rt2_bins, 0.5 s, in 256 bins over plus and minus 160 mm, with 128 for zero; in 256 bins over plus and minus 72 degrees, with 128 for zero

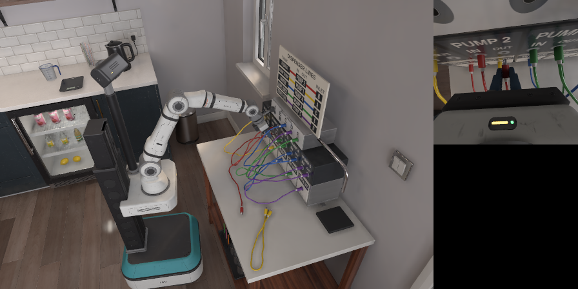R 717 69 970, 48 8 -87, 15 -99 -1, 15. Base. Camera 333 -1244 1997, 6 78 -63, 99 -12 -6

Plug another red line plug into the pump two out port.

0 140 129 127 128 128 128 255 128 128 128
